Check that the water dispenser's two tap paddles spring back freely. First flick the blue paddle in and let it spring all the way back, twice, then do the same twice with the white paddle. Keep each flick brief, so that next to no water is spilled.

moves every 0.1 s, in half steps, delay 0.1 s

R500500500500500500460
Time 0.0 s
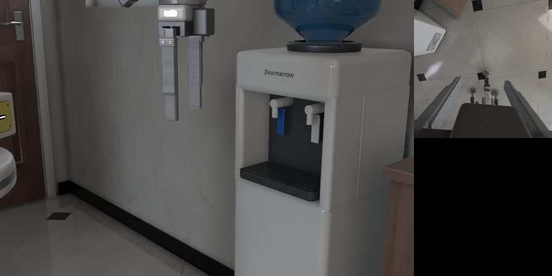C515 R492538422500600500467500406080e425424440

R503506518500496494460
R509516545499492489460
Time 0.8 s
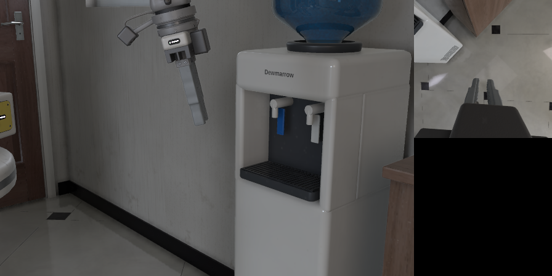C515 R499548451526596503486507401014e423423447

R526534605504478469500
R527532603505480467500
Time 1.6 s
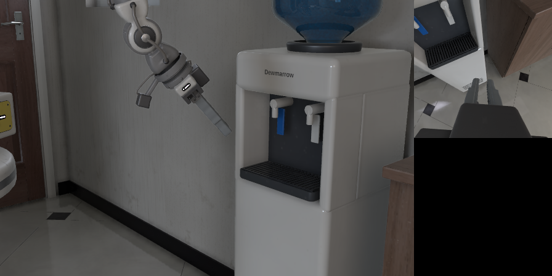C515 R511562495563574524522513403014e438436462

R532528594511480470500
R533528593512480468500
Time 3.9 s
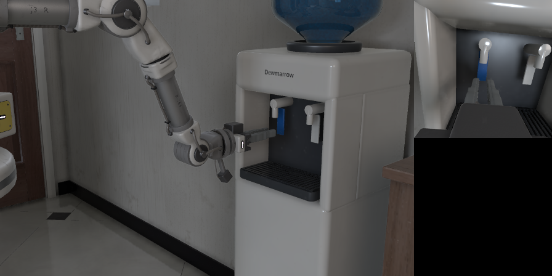C515 R540577555576500565565500424014e459502486

R520508520
R538516541500498500500
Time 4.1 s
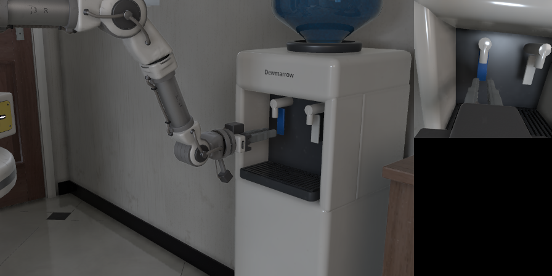C515 R540577555576500565565500424014e459503486

R555514553
R554504547
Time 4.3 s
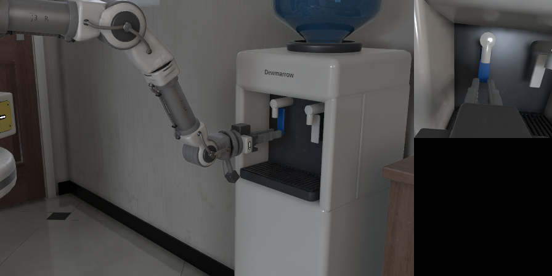C515 R545579561575500566566500425014e458508487

R505500504
R452500458
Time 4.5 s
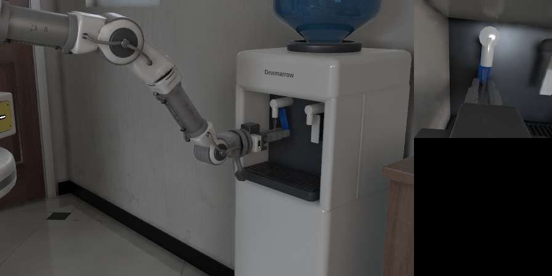C515 R550579565575499566566500425014e457515489

R449496455
R473498476
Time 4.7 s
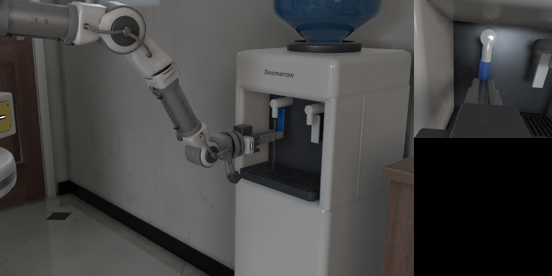C515 R544579559576500566566500424014e458510488

R500500500
R522500517
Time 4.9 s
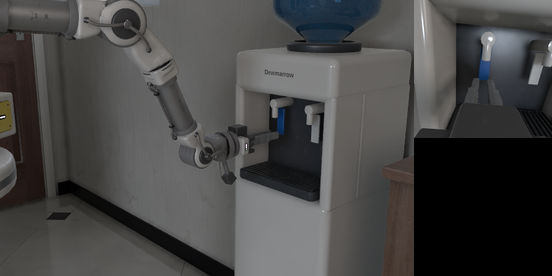C515 R542579558576500566566500424014e459507487

R542502537
R553500546
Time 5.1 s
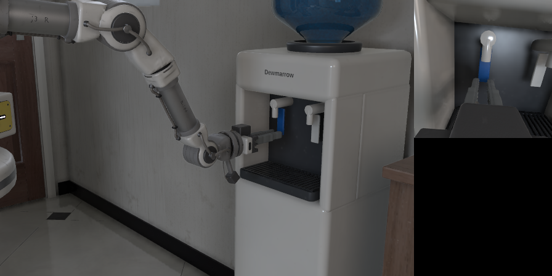C515 R545579561575500566566500425014e458509487

R511502509
R455500463
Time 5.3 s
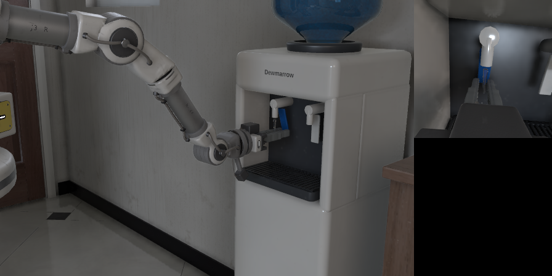C515 R550579565576499566566500424014e457515488

R447496454
R470498474e501466498
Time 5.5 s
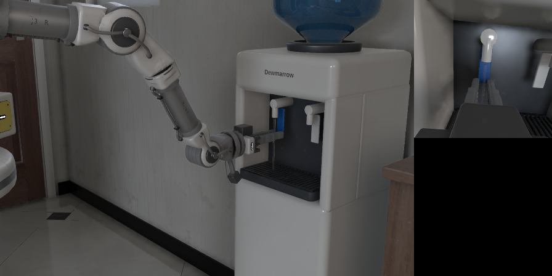C515 R544579560576500566566500424014e458510488

R489500488
hold
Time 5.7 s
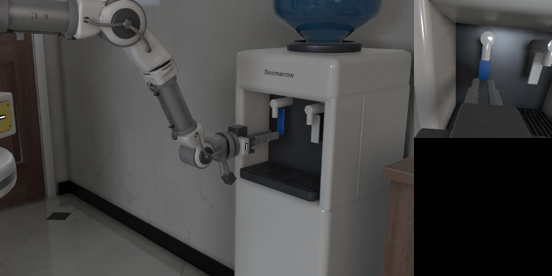C515 R542579558576500566566500424014e458507487

hold
hold
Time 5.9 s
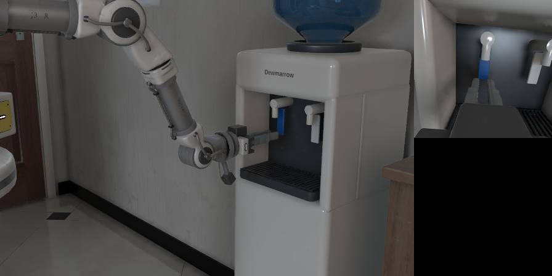C515 R542579557576500566566500424014e458506488

hold
hold
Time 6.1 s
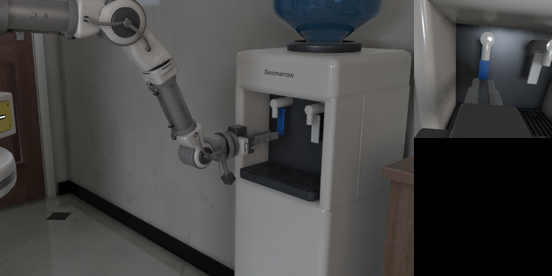C515 R542579557576500566566500424014e458506488

R497500500
hold
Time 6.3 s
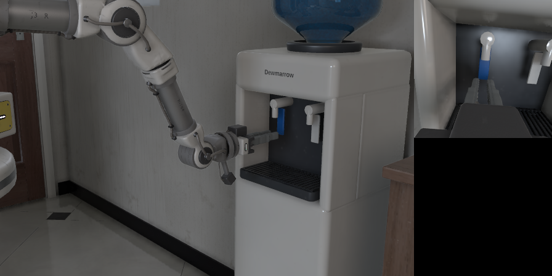C515 R542579557576500566566500424014e458506487

R499500502
hold
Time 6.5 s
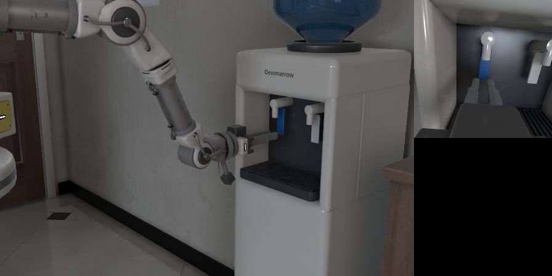C515 R541579557576500566566500424014e458506488

hold
R516500479
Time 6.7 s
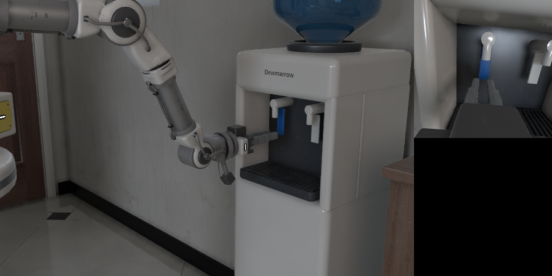C515 R541579557576500566566500424014e458506488

R531500455
R547500437
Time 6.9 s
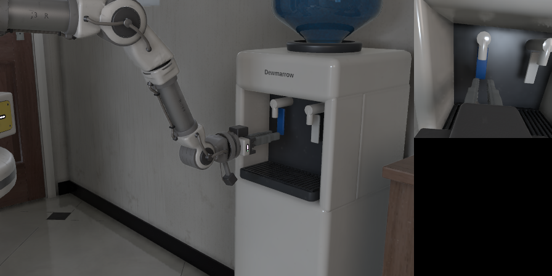C515 R544579554576500565565500424014e459506487

R552500431
R560502431
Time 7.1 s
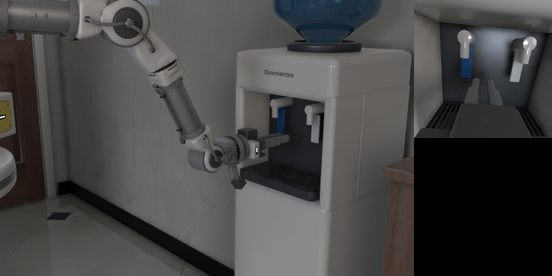C515 R549579548576500566566500424014e461507483

R564502442
R553500472
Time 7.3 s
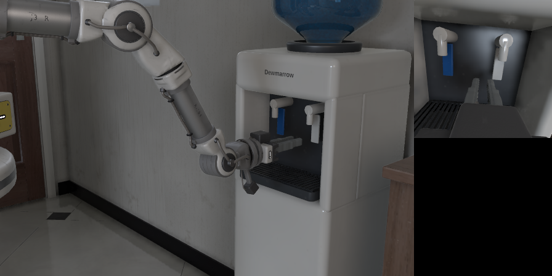C515 R556579540575500566566500425014e463508478

R540500506
R543500530
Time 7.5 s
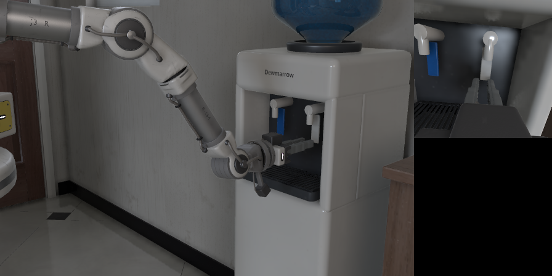C515 R561579538575500566566500425014e463512476

R550502543
R529500525
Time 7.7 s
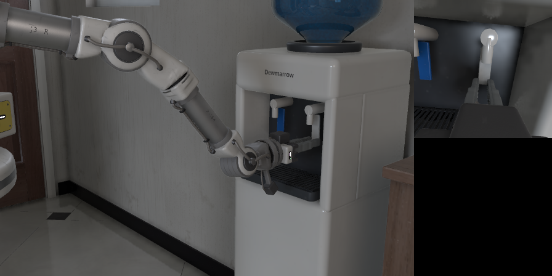C515 R566579542575500566566500425014e462517476

R484498488
R456496462
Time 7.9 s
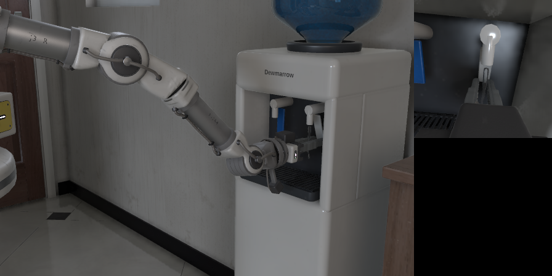C515 R567580543575500566566500425014e461523477

R456494462
R470498474
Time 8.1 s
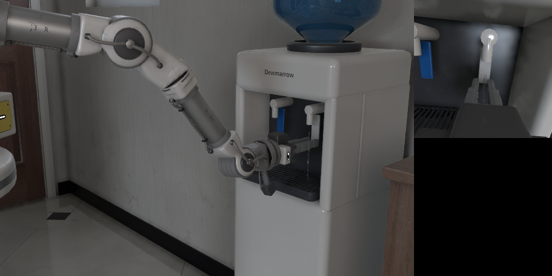C515 R562579539576500565565500424014e463516476

R490498494
R511498512
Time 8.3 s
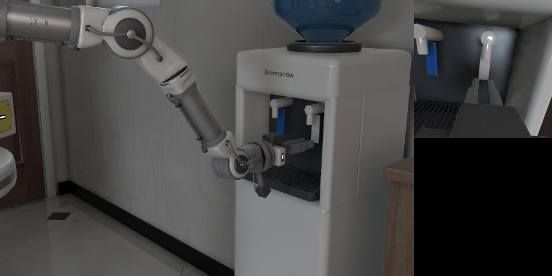C515 R560579537576500565565500424014e464511475

R530500529
R545502539
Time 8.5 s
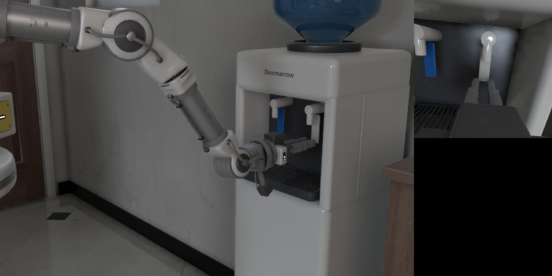C515 R562579539576500566566500424014e463512475

R545502539
R508500507
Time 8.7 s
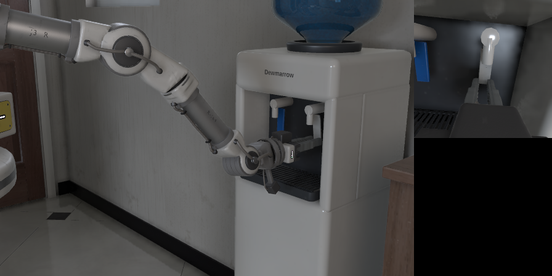C515 R567579543575500566566500425014e462519476

R467498471
R450494457
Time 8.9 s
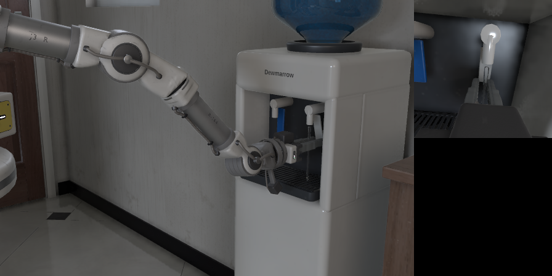C515 R566580543576500566566500424014e461522477

R462496467
R479500482
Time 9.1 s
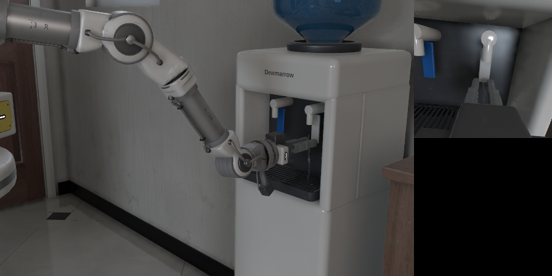C515 R561579538576500565565500424014e463514476

R491498492
hold
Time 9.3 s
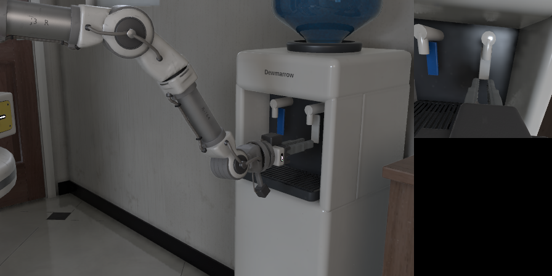C515 R559579537576500565565500424014e464511475

hold
hold
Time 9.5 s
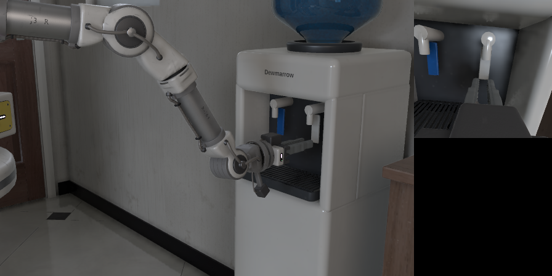C515 R559579537576500566566500424014e464511475

R482500484
R462500467
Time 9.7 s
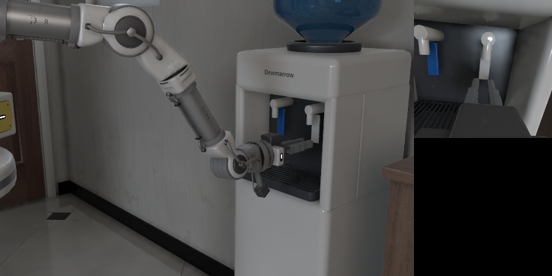C515 R559579536575500566566500425014e464511475

R446500453
R437500445500500500540e506454490
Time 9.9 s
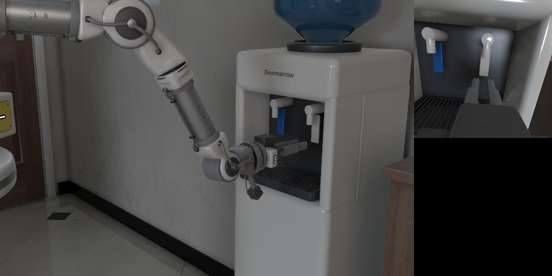C515 R554579532576500565565500424014e465507474

R435500443500500500540
R441500449500500500540
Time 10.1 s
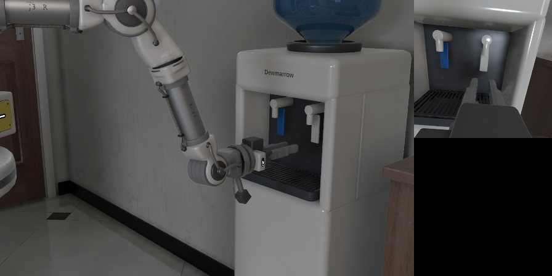C515 R547579526576500565565500424027e465502472

R453502459500500500540
R468500472500500500531
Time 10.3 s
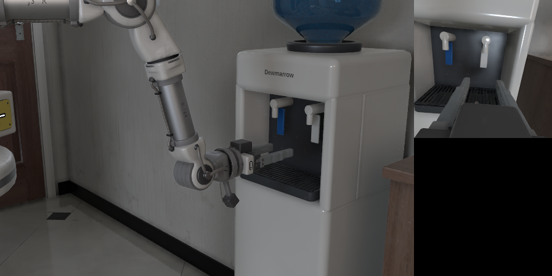C515 R540579520576500565565500424056e466498471

R484502488
R495500496
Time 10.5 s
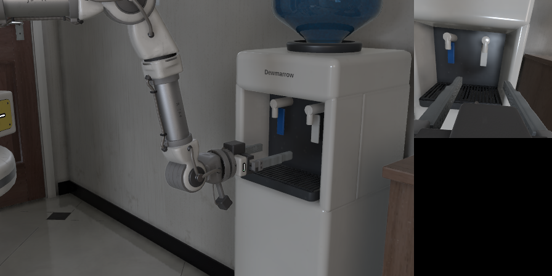C515 R538579518576501565565500424079e466497470

R500500500
hold
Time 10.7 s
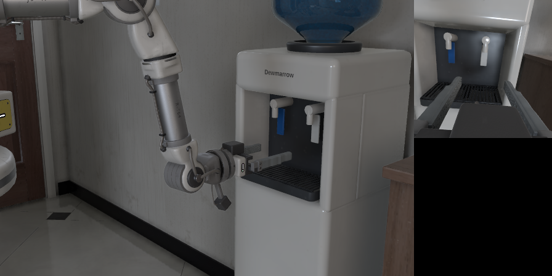C515 R537579518576501565565500424079e466497469

hold
hold
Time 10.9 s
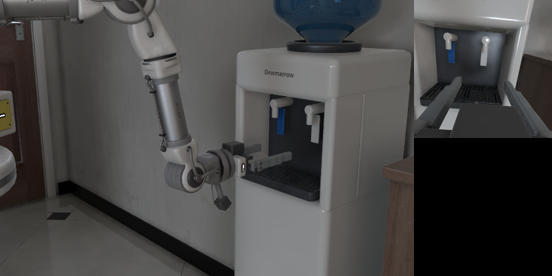C515 R537579518576500565565500424079e466497469

hold
hold
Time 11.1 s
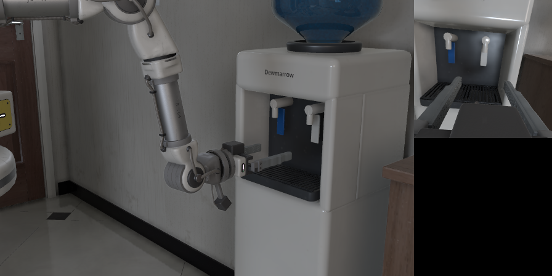C515 R537579518576500565565500424079e466497469

hold
hold
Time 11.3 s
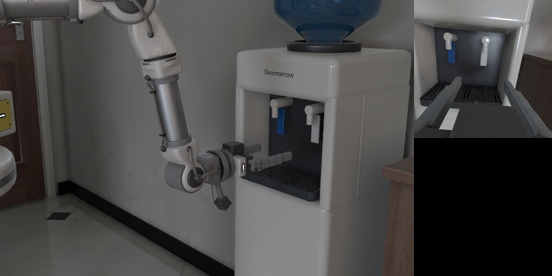C515 R537579518576500565565500424079e466497469

hold
hold
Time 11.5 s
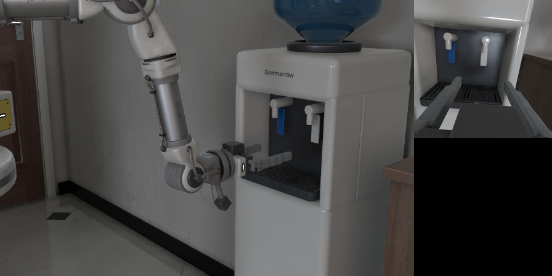C515 R537579518576500565565500424079e466497469

hold
hold
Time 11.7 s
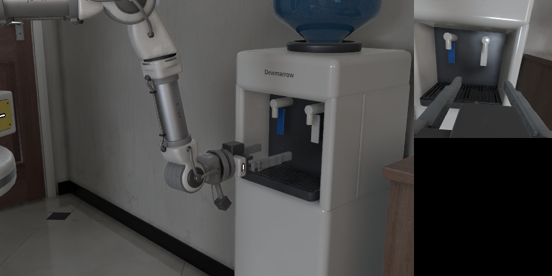C515 R537579518576500565565500424079e466497469

hold
hold
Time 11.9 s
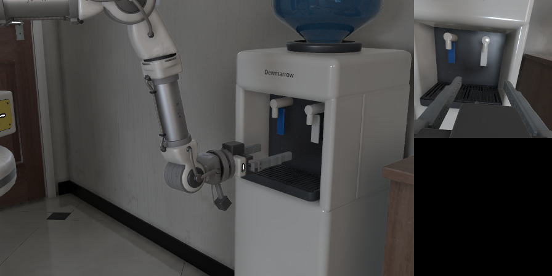C515 R537579518576500565565500424079e466497469

done
